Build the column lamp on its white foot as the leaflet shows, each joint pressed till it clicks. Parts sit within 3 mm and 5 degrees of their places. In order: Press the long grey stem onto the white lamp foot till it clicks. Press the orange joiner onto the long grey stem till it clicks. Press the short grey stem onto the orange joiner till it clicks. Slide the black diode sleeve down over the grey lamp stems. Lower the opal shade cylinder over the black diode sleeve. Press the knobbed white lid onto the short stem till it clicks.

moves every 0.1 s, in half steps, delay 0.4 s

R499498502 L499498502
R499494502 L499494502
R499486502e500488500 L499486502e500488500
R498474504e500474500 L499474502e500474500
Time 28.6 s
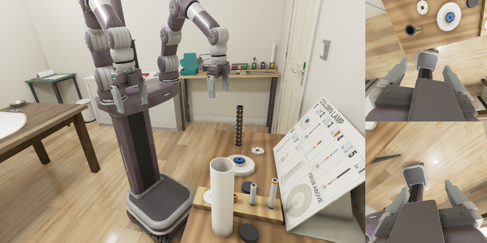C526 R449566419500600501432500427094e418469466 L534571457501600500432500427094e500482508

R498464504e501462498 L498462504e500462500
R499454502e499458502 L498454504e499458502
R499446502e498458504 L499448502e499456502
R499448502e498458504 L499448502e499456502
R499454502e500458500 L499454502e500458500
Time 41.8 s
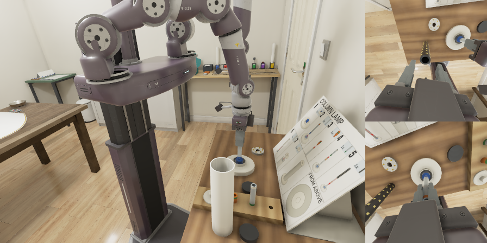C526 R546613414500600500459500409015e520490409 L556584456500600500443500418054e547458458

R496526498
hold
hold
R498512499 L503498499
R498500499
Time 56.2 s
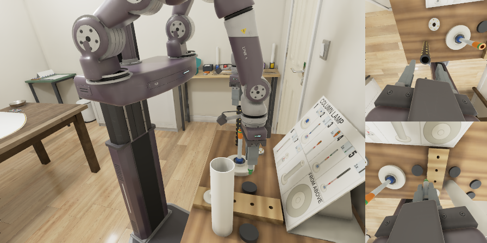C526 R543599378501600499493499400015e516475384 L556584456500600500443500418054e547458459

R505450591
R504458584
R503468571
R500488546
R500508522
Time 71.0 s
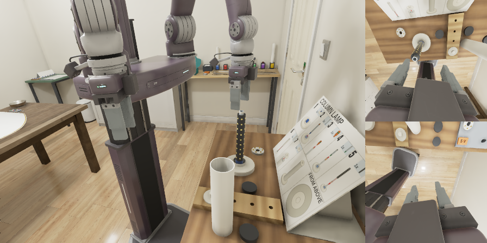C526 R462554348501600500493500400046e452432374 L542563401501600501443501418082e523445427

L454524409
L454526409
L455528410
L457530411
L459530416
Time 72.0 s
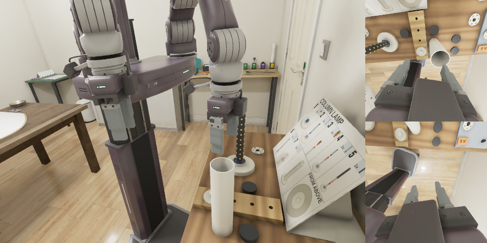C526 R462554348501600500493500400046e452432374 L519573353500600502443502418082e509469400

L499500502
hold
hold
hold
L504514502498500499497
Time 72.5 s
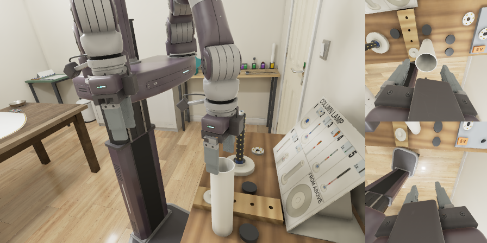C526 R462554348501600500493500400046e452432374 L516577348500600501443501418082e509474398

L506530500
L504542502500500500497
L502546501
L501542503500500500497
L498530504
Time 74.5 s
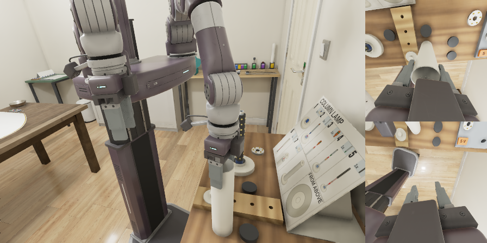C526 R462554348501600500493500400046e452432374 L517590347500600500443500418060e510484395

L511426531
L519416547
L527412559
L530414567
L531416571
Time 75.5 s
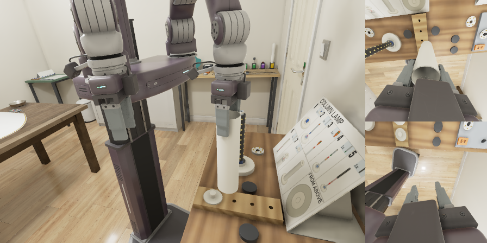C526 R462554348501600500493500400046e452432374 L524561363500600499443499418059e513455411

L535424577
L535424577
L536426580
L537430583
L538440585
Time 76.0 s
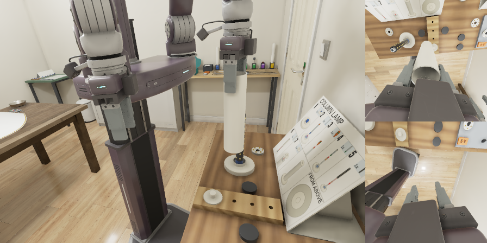C526 R462554348501600500493500400046e452432374 L533541382500600499443499418059e514438431

L537460583
L534482575
L522504551
L513520527
L504516510
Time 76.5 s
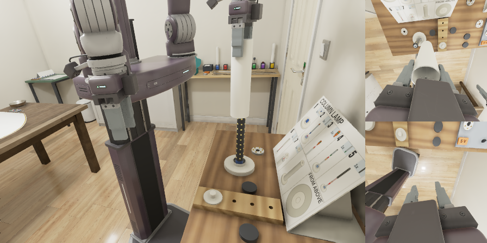C526 R462554348501600500493500400046e452432374 L544522405500600499443499418059e510427454

L501506503
hold
hold
hold
L502512505502500501500
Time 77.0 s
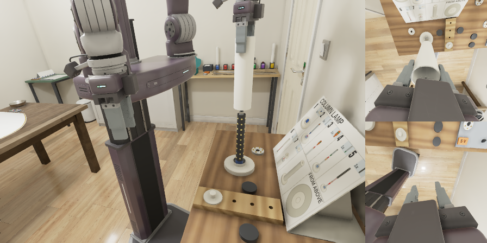C526 R462554348501600500493500400046e452432374 L548523414500600500443500418059e510427457

L504526506
L503542503501500503500
L501556503
L499576502
L499590502
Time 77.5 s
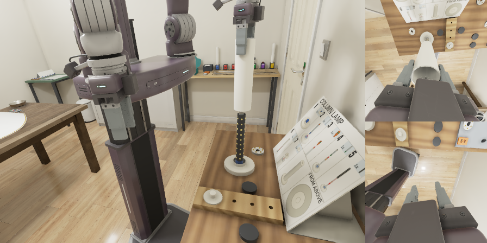C526 R462554348501600500493500400046e452432374 L548526415500600501443501418059e511428456

L498598504
L498600504
L499600502
Re499500502 L499598502e553556442
L497596503
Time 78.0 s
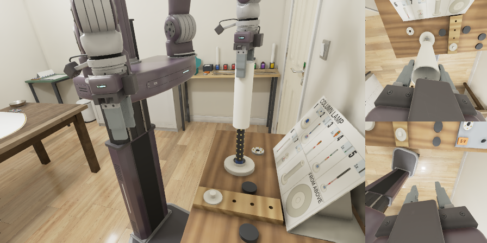C526 R462554348501600500493500400046e452432374 L549545415499600501443500418059e519433447

L497588503
L499568502
L499544502
L498520504
hold
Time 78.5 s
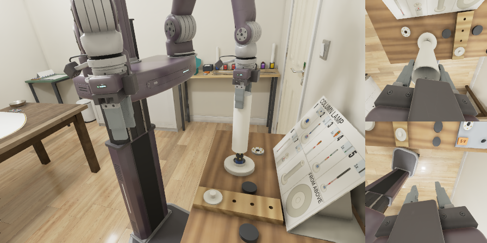C526 R462554348501600500493500400046e452432374 L548574415499600501443500418059e535451430

L499498502
hold
hold
L499506497
L499512493
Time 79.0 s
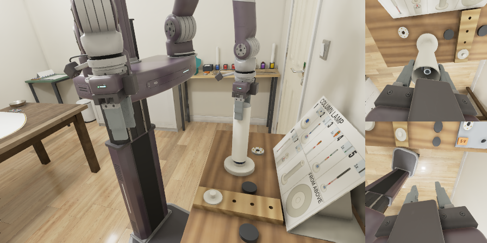C526 R462554348501600500493500400046e452432374 L548580415499600501443500418059e537456428

L500516496
L500516500
L499516502
L498514504
L498510504
L499506502
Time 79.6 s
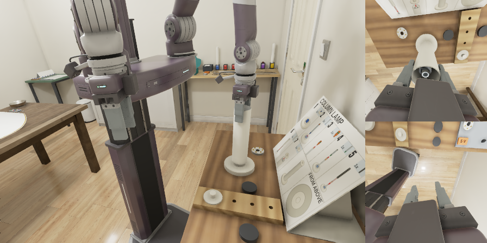C526 R462554348501600500493500400046e452432374 L549583413499600501443500418059e538459425

hold
L499504502
hold
hold
L500504500500500500523
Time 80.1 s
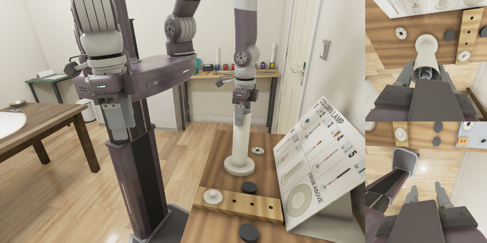C526 R462554348501600500493500400046e452432374 L549586414499600501443500418059e539461425

hold
hold
hold
R506508507 L498488504
R519526512 L498468504
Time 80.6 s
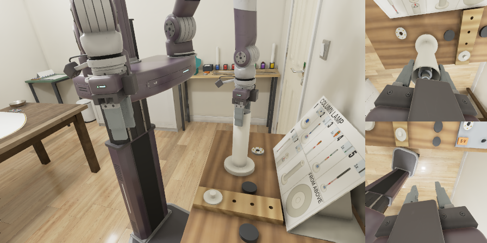C526 R462554348501600500493500400046e452432374 L548586414499600501443500418074e539461425

R535546519 L500452504
R550564525 L504442506
R561576530 L516440524
R564580533 L532442553500500500500
R564580533e568576498 L546452578e503474540
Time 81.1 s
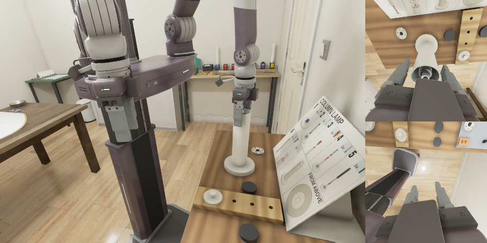C526 R465557349500600500493500400046e456435369 L549582414499600501443500418082e537457427

R564578533 L555464592500500500500
R564576533 L556472599
R564576533 L558478600
R565578532 L559484598501500498500
R564578529 L559490596
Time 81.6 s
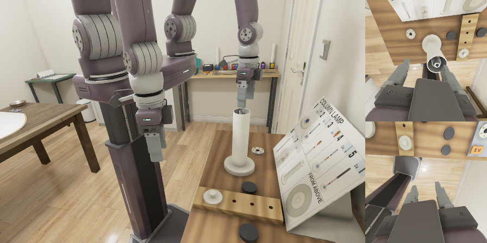C526 R481579356499600500493500400046e477454362 L556568425500600501443500418082e538445442

R564578529 L551492586
R564580529 L537494567
R562580528 L523496542
R560578527 L509498519
R549570523
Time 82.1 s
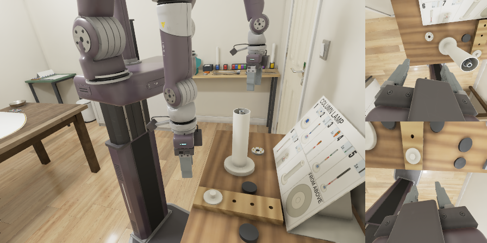C526 R497601364499600500493500400046e493476369 L572564451500600499443499418082e544444460

R531554513
R516534504
R506514502
R502502501501500498500
hold
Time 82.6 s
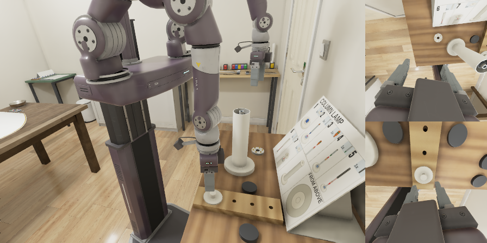C526 R510620371499600499493499400046e504493373 L577563459500600500443500418082e546444463

hold
hold
hold
hold
R496498500 L496498498
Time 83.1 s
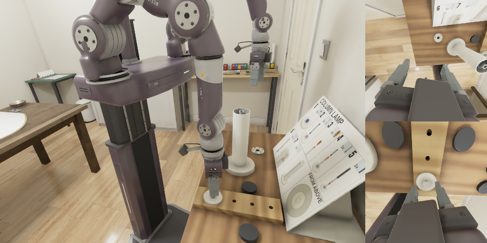C526 R513624372500600500493500400046e505498374 L577563459500600500443500418082e546444463

R494498498 L494498498
hold
hold
hold
R497518501
R496534500
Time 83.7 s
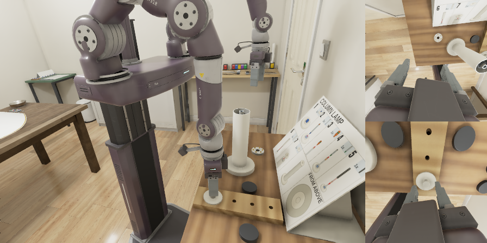C526 R512624371500600500493500400046e504497374 L576563458500600500443500418082e546444463

R496538500
R498532499
R498518499
R497506501
hold
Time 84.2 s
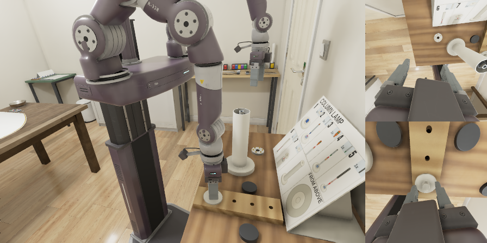C526 R512630371500600500493500400046e504503374 L576563458500600500443500418082e546444463

R497498501500500500460
R498498499500500500460
R498498499500500500463
hold
R498496499
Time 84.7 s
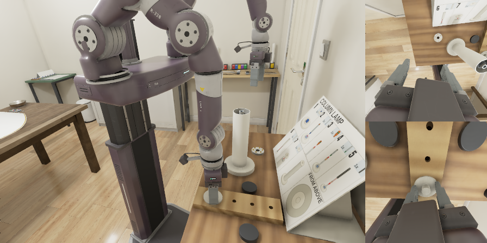C526 R512633371500600500493500400037e504506374 L576563458500600500443500418082e546444463

R498480499
R497460501
R502438510
R509424519
R519410527
R525404534502500501500
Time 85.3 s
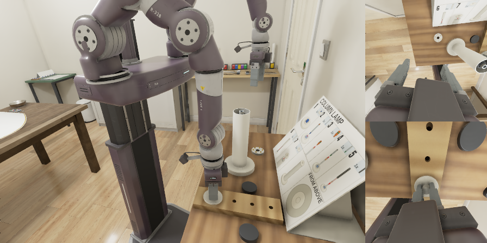C526 R512631371500600500493500400019e504504374 L576563458500600500443500418082e546444463

R529402540
R529406540
R520428530
R512454518
R510468513
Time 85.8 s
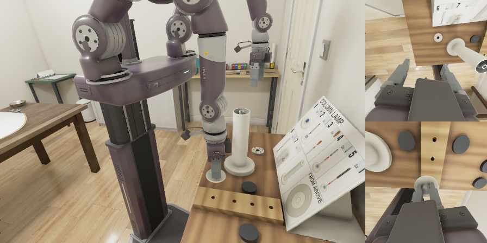C526 R517611376500600500493500400019e508484379 L576563458500600500443500418082e546444463

R510468513
R509470515
R508468516
R517450527
R529426538
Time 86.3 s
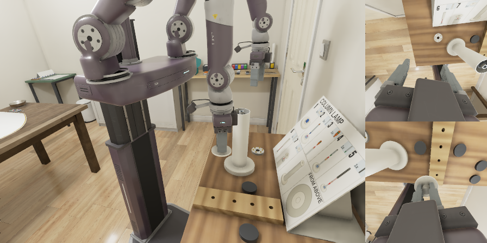C526 R523593384500600500493500400019e512465385 L576563458500600500443500418082e545444463

R539416551
R544418560
R550432567
R557448571
R558464574
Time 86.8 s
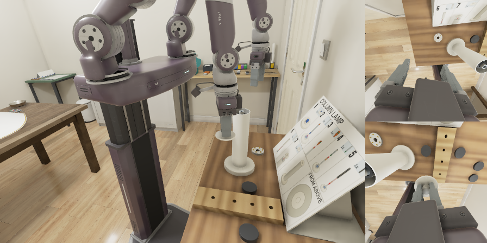C526 R527581390500600500493500400019e509456391 L576563458500600500443500418082e546444463

R555478571
R537498550
R518514525
R505516509
hold
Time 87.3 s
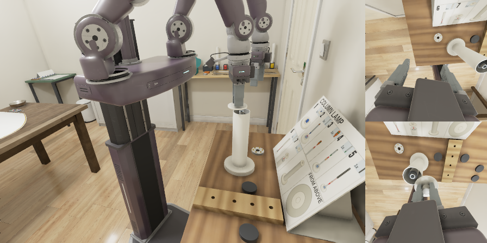C526 R543565409500600499493499400019e504451404 L576563458500600500443500418082e546444463

hold
hold
hold
hold
hold
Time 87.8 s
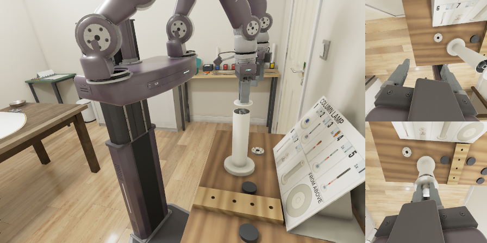C526 R548567414500600500493500400019e506454406 L576563458500600500443500418082e545444463

R492510499
R489522500
R491524501
R496520500
R497518501
R498518499
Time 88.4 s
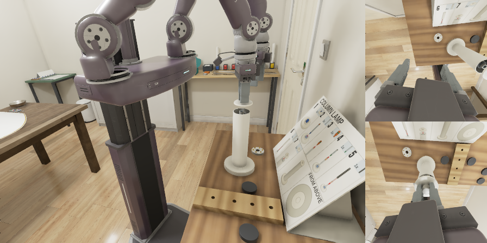C526 R547569414500600500493500400019e507455406 L576563458500600500443500418082e545444463

R496516498
R496514498
R496518500
R496524500 L498498499
hold
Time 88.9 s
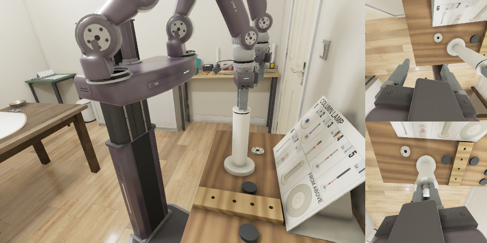C526 R547575414500600500493500400019e509459407 L576563458500600500443500418082e545444463

hold
hold
R494510498
R494498498
R496496498
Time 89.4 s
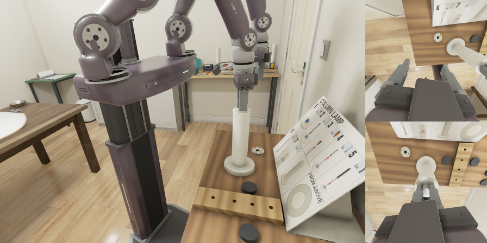C526 R547575415501600500493500400019e509459407 L576563458500600500443500418082e546444463

hold
R496496500
hold
R496496500500500500526
hold
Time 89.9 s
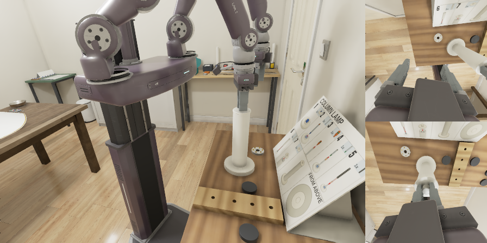C526 R547575414500600500493500400019e509459407 L577563458500600500443500418082e545444463

hold
hold
R496496498
R493482497
R484464491500500500540
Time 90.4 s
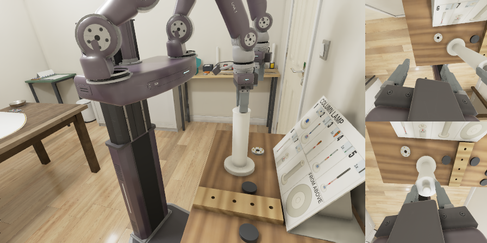C526 R547575415500600500493500400045e509459407 L576563458500600500443500418082e545444463

R464454476500500500540
R446448462500500500539
R431448452
R425448447
R424452449
R428456450
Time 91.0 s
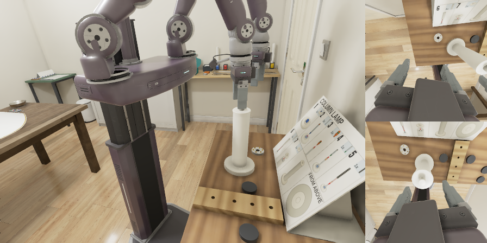C526 R540566410500600500493500400090e502450403 L576563458500600500443500418082e545444463

R441466460
R458476471
R476486484
hold
hold
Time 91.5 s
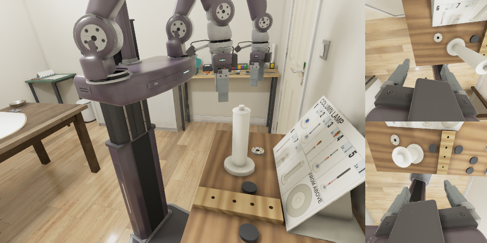C526 R523554398501600501493501400090e487436395 L576563458500600500443500418082e546444463

R497500501
hold
hold
hold
hold
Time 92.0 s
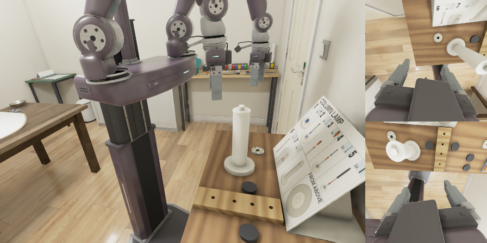C526 R520552396500600500493500400090e484435394 L576563458500600500443500418082e546444463

hold
hold
hold
hold
hold
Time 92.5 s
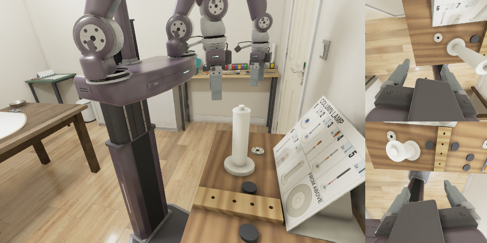C526 R520552396500600500493500400090e484435394 L576563458500600500443500418082e546444463

hold
hold
hold
hold
hold
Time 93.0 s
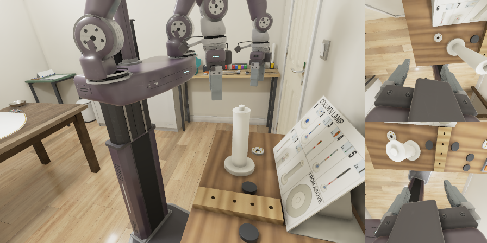C526 R520552396500600500493500400090e484435394 L576563458500600500443500418082e546444463

done
